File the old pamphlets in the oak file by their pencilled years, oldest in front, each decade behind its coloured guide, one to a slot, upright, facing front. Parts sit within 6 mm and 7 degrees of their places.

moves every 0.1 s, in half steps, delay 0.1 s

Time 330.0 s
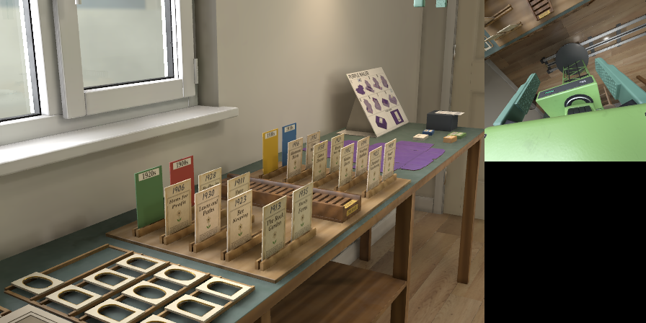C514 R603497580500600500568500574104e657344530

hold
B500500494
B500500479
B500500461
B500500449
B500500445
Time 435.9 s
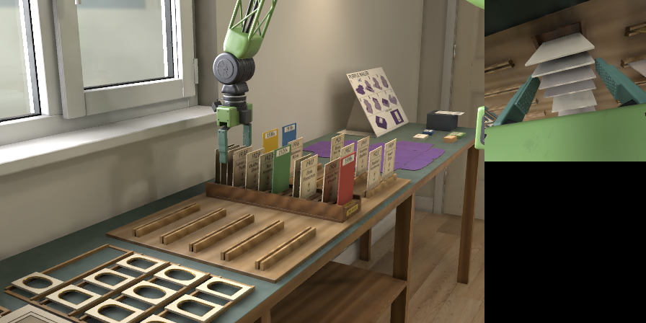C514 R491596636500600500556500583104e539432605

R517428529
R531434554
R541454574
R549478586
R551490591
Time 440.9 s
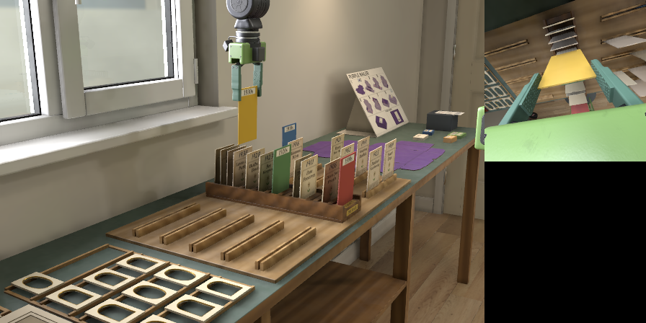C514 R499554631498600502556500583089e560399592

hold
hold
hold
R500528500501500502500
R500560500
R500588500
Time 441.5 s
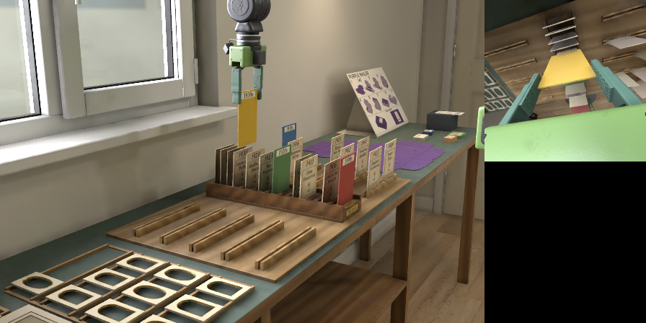C514 R499561630497600502556500583089e557402594

R500600500
R500594500
R500580500
R500560500
R500548500
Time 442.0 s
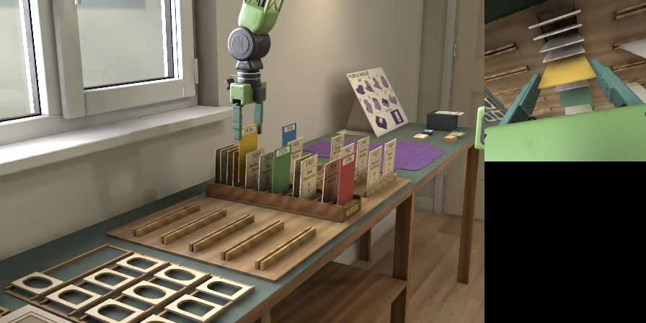C514 R499582630497600502556500583089e548416600

R500538500
R500530500
R500522500
R500518500
R500510500
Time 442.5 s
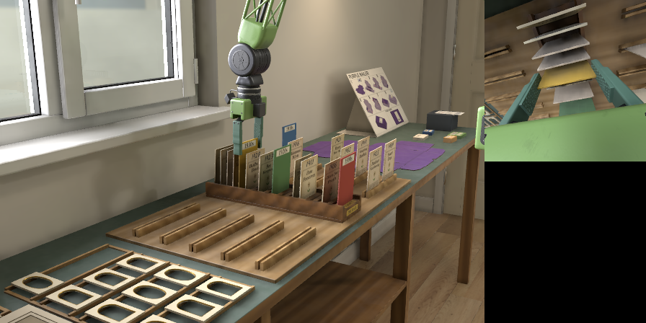C514 R499591630497600502556500583089e543423602

R500504500
hold
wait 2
R500500500500500500515
hold
hold
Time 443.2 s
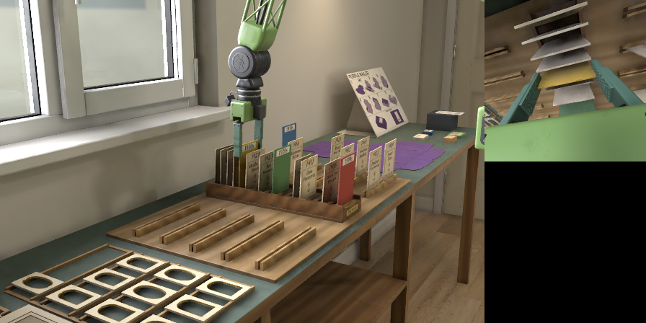C514 R499592630497600502556500583090e543424603

hold
R500486500
R500460500
R513436501
R533422501
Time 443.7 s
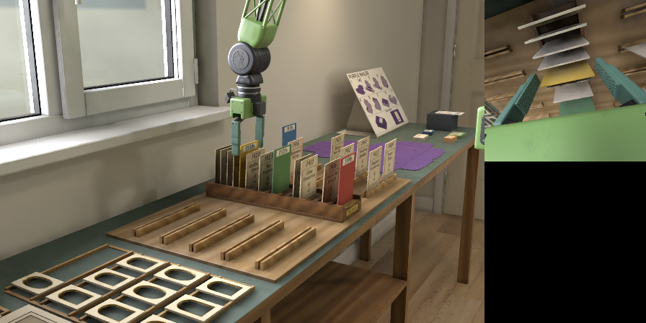C514 R499588630497600502556500583104e544421602

R558432503
R585460504499500498500
R600488508
R605506506
R607512505499500498500
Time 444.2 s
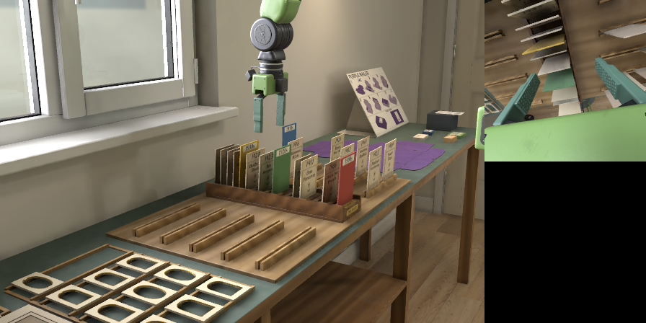C514 R517575631497600502556500583104e558406602

R605514506
R604514507498500496500
R605514506
R605516506
R605516504499500498500
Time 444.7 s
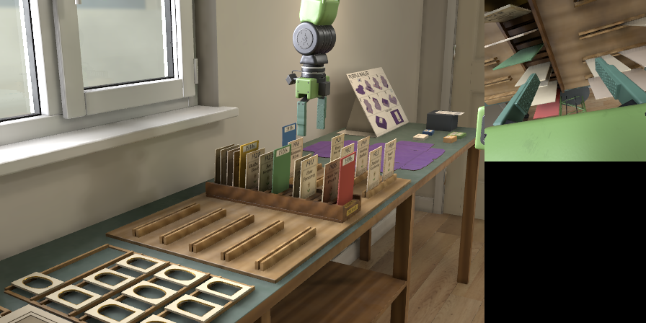C514 R546579633498600501556500583104e569403612

R605516504
R604520507499500498500
R599522507497500499500
R592522505
R579520505
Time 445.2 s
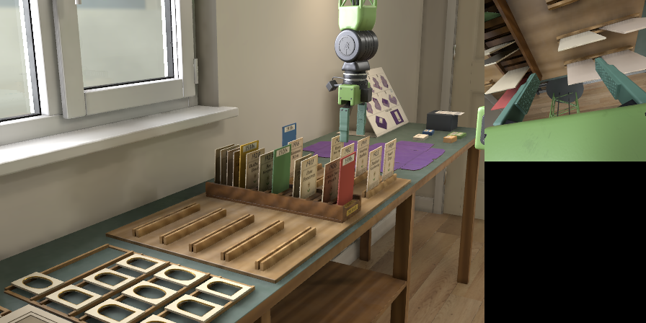C514 R577584634499600500556500583104e584406629

R559518505
R536512502
hold
hold
R500500500
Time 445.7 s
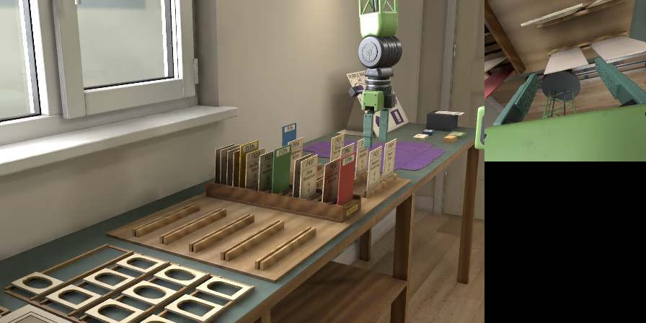C514 R589588635499600500556500583104e589409635

hold
hold
hold
R500530500
R500558500
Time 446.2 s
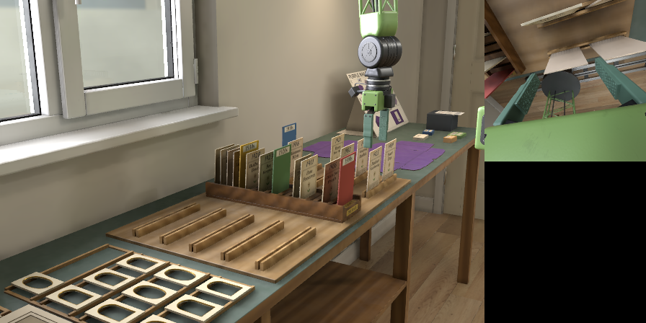C514 R589588635499600500556500583104e588411637

R498560501
R500540500
R502520499
hold
hold
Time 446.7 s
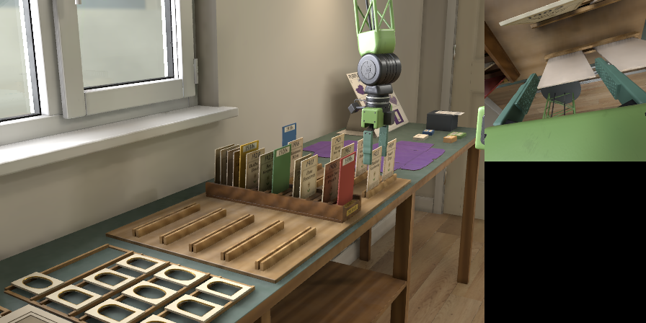C514 R589600635500600500556500583104e584421643

hold
hold
hold
hold
R500500500499500498483
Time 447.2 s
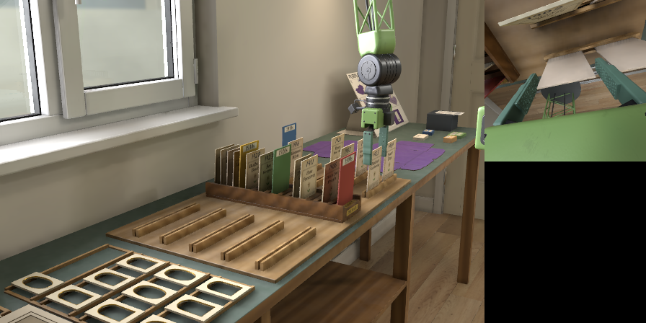C514 R589599635499600500556500583104e584421642

hold
hold
hold
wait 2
R500488500
R500466500
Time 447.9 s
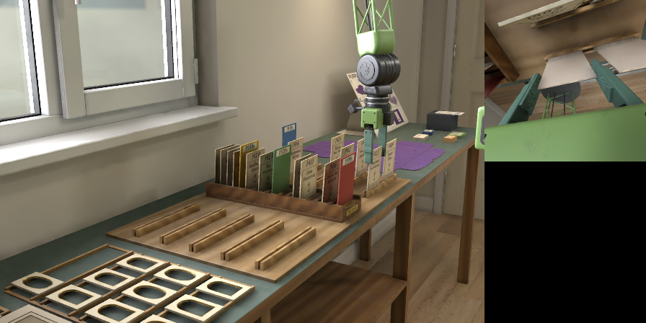C514 R589600635500600500556500583089e583421642

R499440498
R492418497
R478410494
R462412493
R444420492500500500500
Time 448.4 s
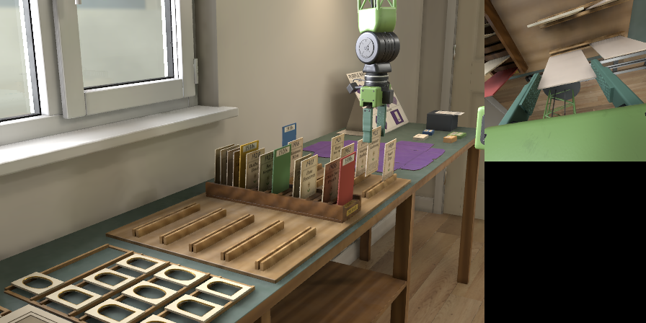C514 R585580634500600500556500583089e590399626

R431430491
R423438488
R417444491
R415448490
R412454489
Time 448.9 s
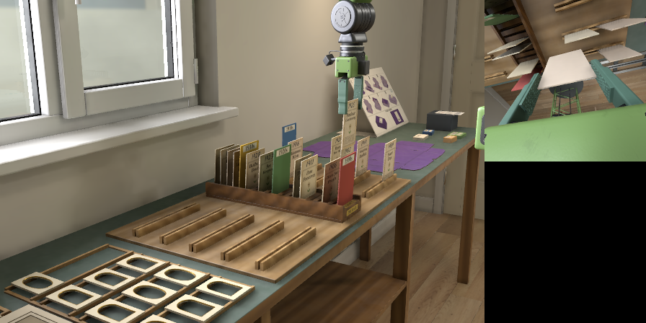C514 R565562632500600500556500583089e587387606

R408462490
R407470488
R405478487
R400488487
R400500487
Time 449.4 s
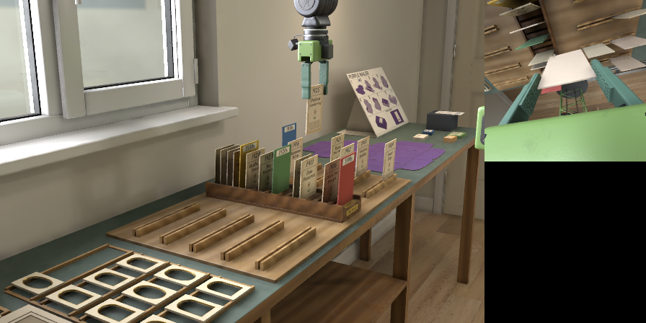C514 R542553629500600500556500583089e580385597

R401512489
R406518489
R412526489
R428526490
R447522493
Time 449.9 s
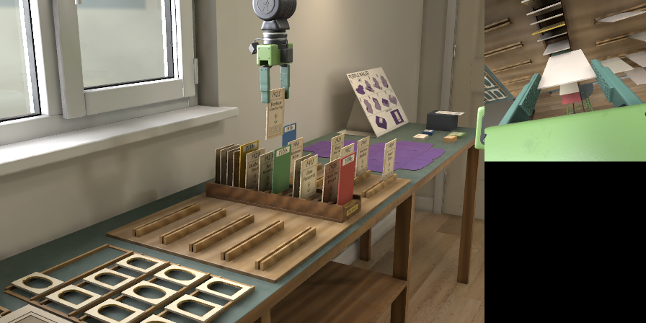C514 R516556625501600500556500583089e565394592

R468512497
R487506499
hold
hold
hold
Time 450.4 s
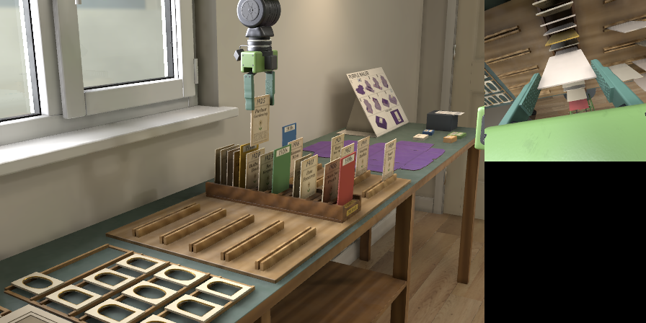C514 R508560625500600500556500583089e560398592

hold
R502528499
R502560499
R498588501
R500600500
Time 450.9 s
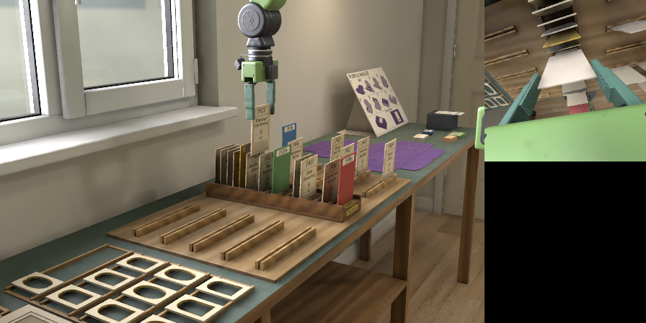C514 R508569625500600500556500583089e557402594

R502594499
R500580500
R501560497
R499548498
R500538500
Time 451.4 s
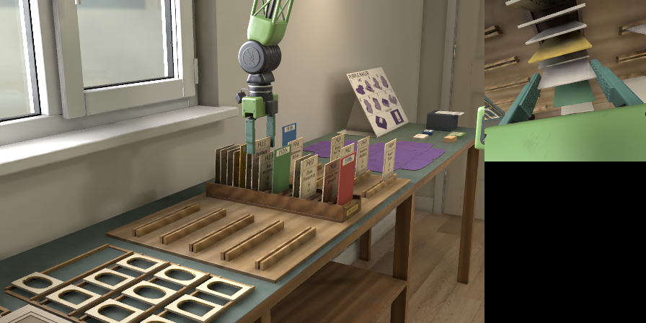C514 R508590624500600500556500583089e546419601

R501530502
R500524500
R500518500
R500508500
hold
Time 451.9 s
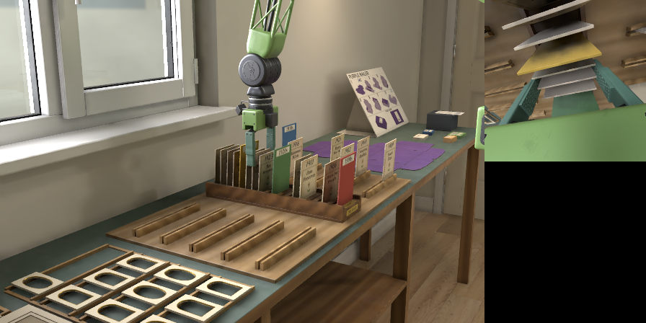C514 R508598624500600500556500583089e542425603

R500500500
hold
hold
R500500500500500500515
hold
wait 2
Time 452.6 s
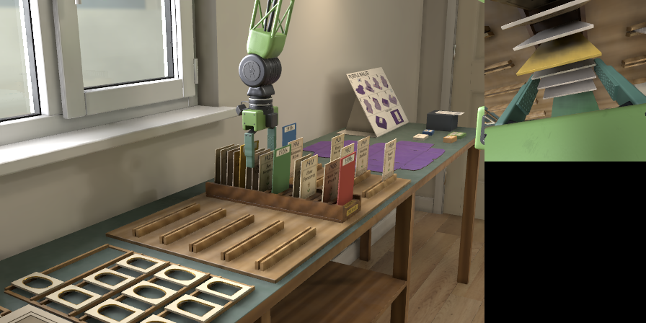C514 R508598624500600500556500583104e542426603

R500496500
R500476500
R503452503
R517434514
R533432531
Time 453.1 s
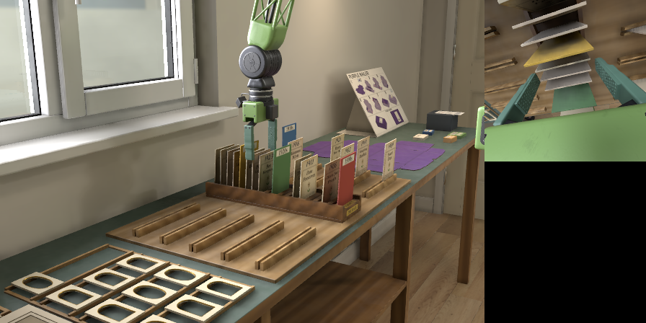C514 R509590625500600500556500583104e545421602

R551450552
R566474565
R572492569
R572498569
R574498568
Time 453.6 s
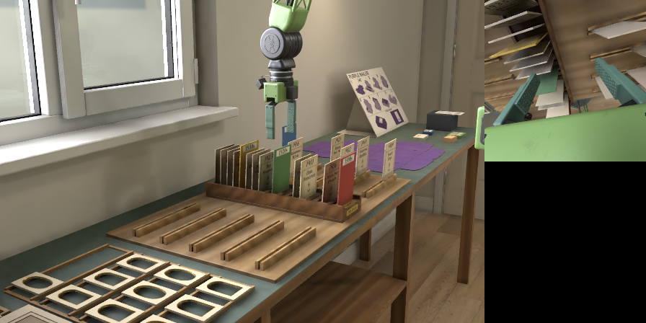C514 R525581640500600500556500583104e559412610

R573500571
R573500571
R573500571
R572502569
R572504569
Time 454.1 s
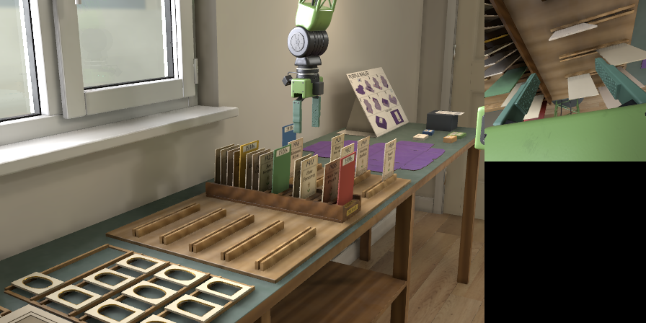C514 R545581660500600500556500583104e573411625

R572510569
R570514570
R566518565
R560522557
R548522544
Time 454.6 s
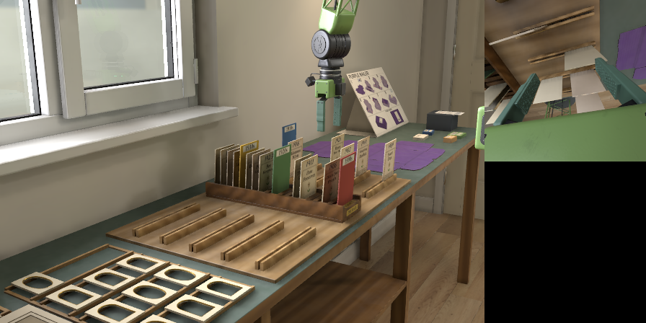C514 R564585678500600500556500583104e588414639

R533518531
R515508515
R504502505
hold
hold
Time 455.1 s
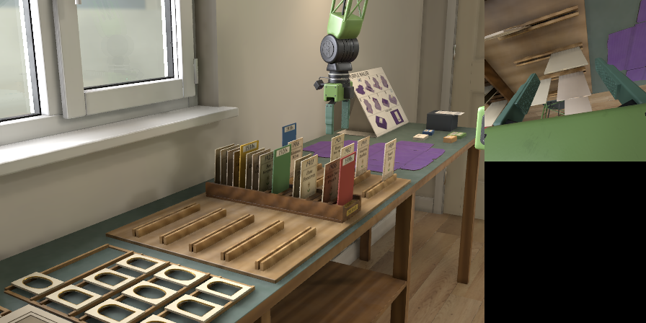C514 R570588684500600500556500583104e593417646

hold
R499530498
R500558500
R500560500
R500540500
R499518498
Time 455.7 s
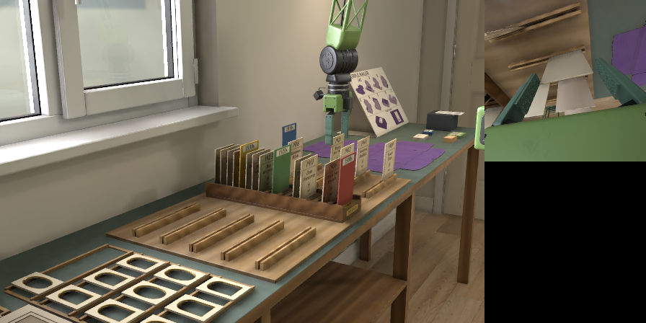C514 R570597684500600500556500583104e590425650

R500508500
hold
hold
hold
hold
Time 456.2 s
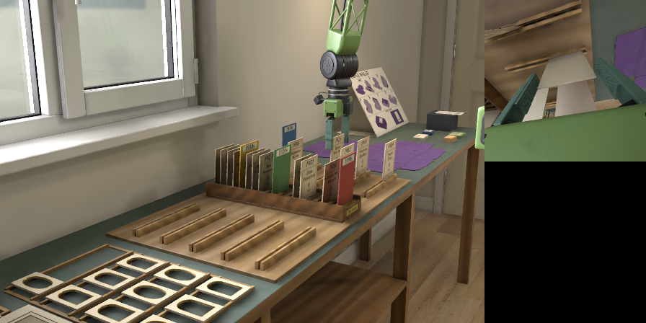C514 R570600684500600500556500583104e590427651

R500498500500500500483
hold
R500500500
hold
R500496500
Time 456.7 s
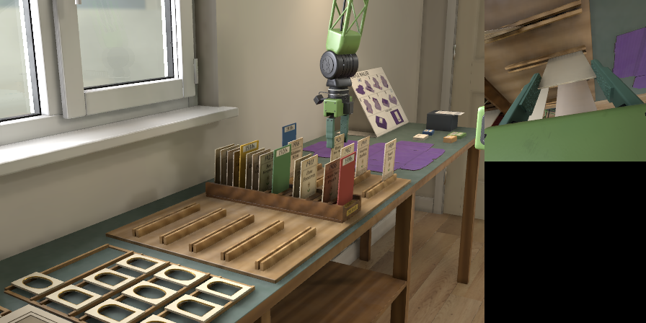C514 R570599683500600500556500583089e590427651

R500476500
R501450497
R495422489
R487406480
R472408462
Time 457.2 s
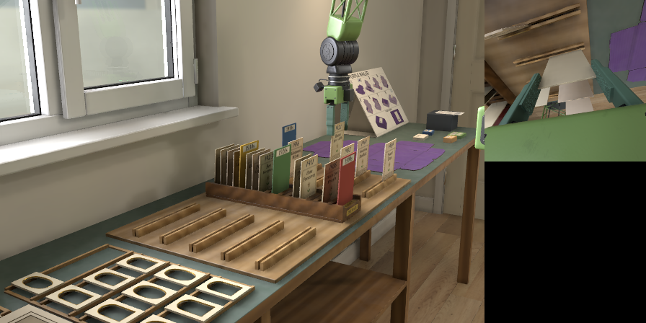C514 R569586682500600500556500583089e592418646

R457422447
R443438431
R436450425
R435458422
R435460422
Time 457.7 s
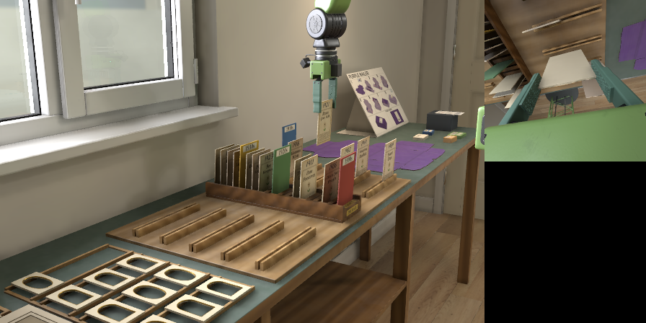C514 R556568665500600500556500583089e588402627

R435460422
R435460422
R434462420
R431464419
R431470419
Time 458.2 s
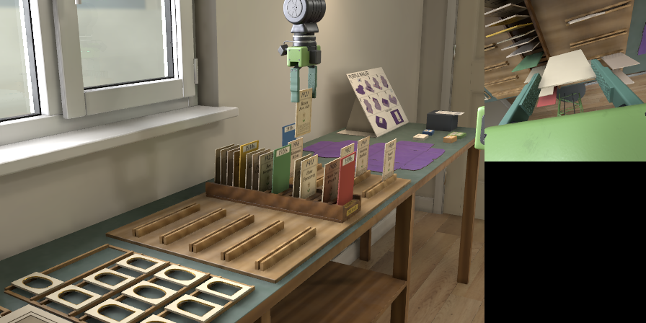C514 R538557643500600500556500583089e579393608

R431478419
R435488422
R440496428
R453506444
R468510462
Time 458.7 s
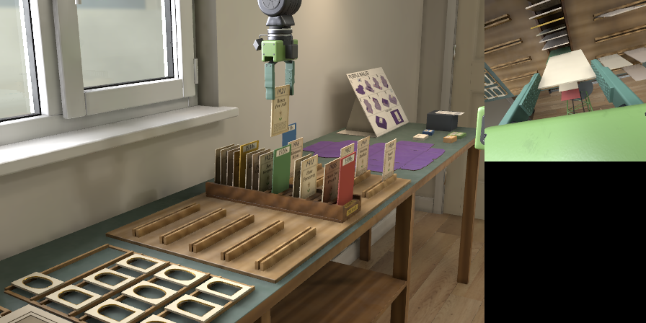C514 R520553622500600500556500583089e569390591

R483508481
hold
hold
hold
R500500500
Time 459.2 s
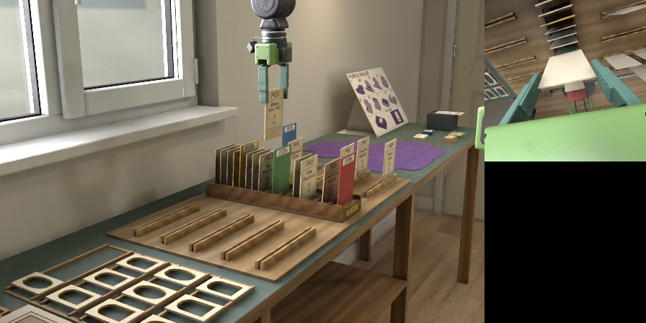C514 R517555619500600500556500583089e566391588

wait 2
R500524500
R500550500
R498572501
R500582500
R500588500
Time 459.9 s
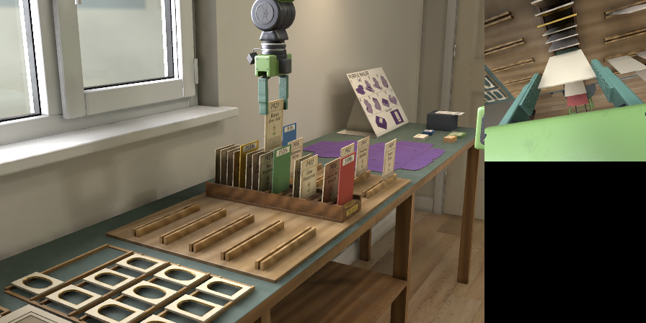C514 R517566619500600500556500583089e558401593

R500588500
R502578499
R502564499
R500554500
R500544500
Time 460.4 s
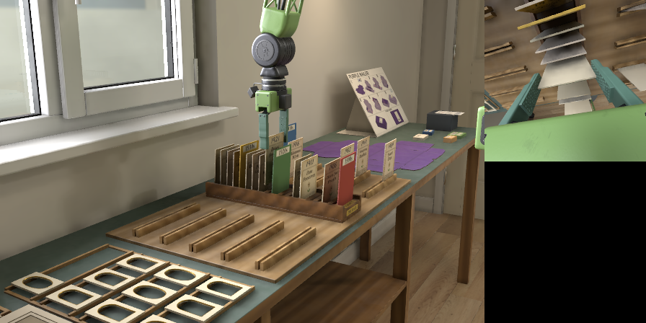C514 R517586619500600500556500583089e549413598

R500536500
R500530500
R500526500
R500518500
R500508500
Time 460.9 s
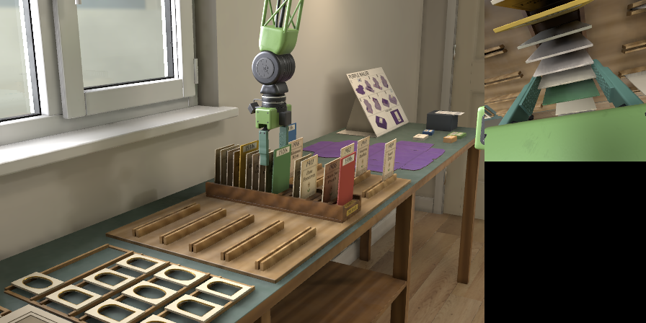C514 R517596619500600500556500583089e544422601

hold
hold
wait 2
R500500500500500500515
hold
hold
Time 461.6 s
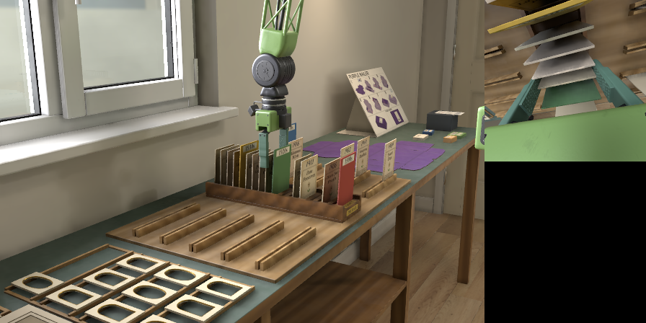C514 R517597619500600500556500583093e544423602

hold
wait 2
R500486500
R500460500
R505432502
R513412510
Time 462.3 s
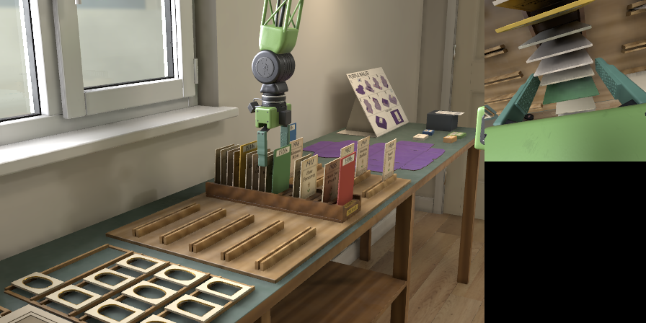C514 R517593619500600500556500583104e545419601

R535418526
R562446547
R579476561
R586492567
R588498566
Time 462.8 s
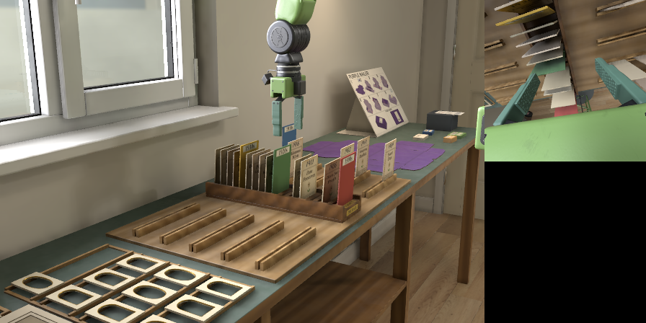C514 R532576630500600500556500583104e564404607

R588502566
R588502566
R588502566
R588504566
R588508566
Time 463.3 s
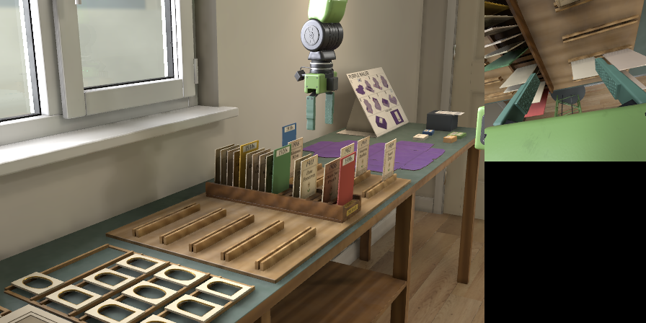C514 R556577648500600500556500583104e581403623

R588514566
R586520565
R580526563
R575532556
R561534545
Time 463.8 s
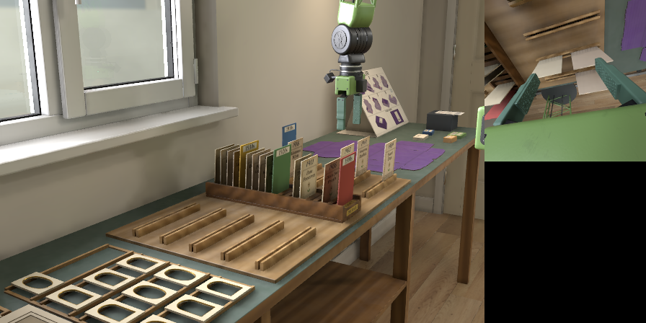C514 R579582665500600500556500583104e597408640

R545532533
R526522519
R510508509
R503500501
hold
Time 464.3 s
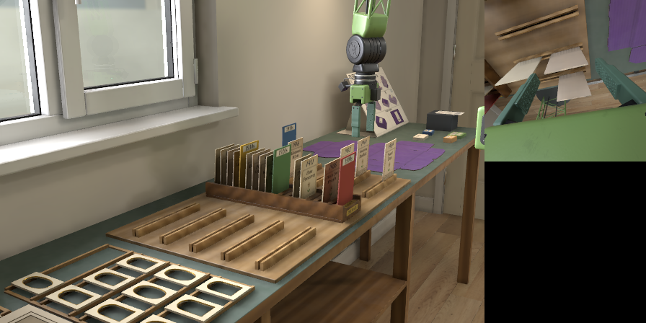C514 R588588672500600500556500583104e601412646

hold
hold
R500530500
R500558500
R498560501
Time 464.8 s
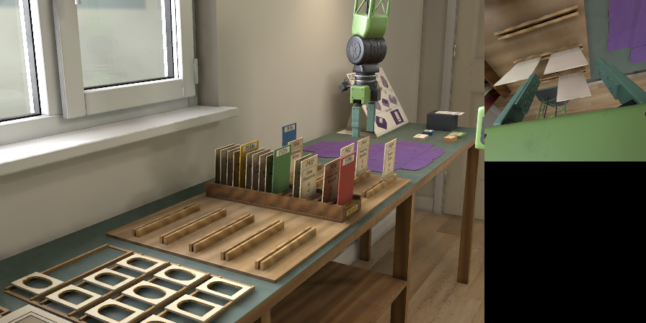C514 R588590672500600500556500583104e601414647

R499540498
R499520498
hold
hold
hold
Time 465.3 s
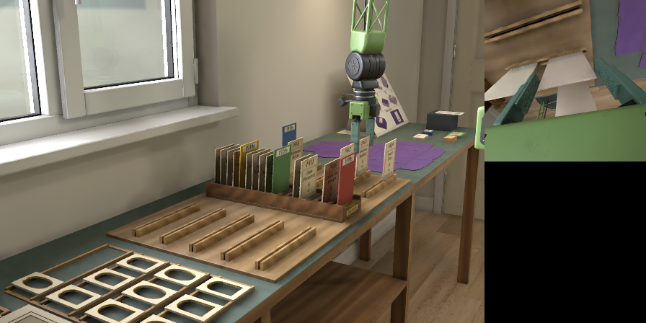C514 R588599671500600500556500583104e598422652

hold
R500500500500500500483
hold
hold
hold
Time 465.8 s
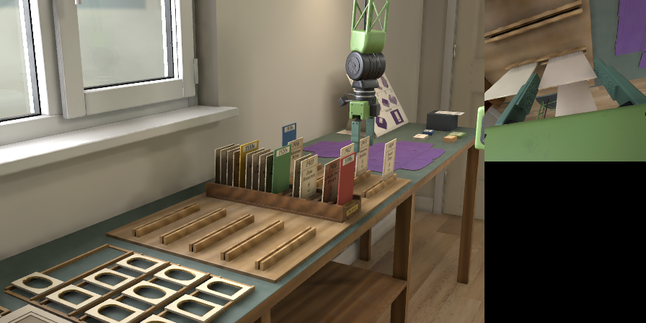C514 R588599671500600500556500583093e598422652

R502496499
R502476499
R502452499
R504426498
R504410498
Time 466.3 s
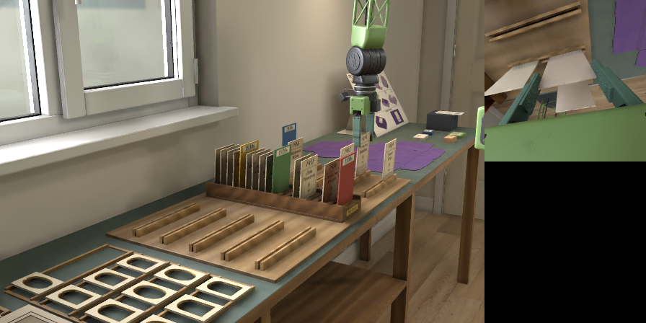C514 R588594671500600500556500583089e599418650

R503400497
R499400494
R488404483
R472412471
R452434456
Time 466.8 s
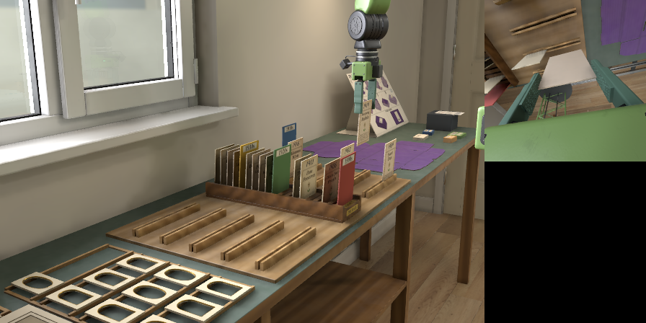C514 R588568669500600500556500583089e607396634

R437456442
R430474435
R426484432
R424490433
R424492431
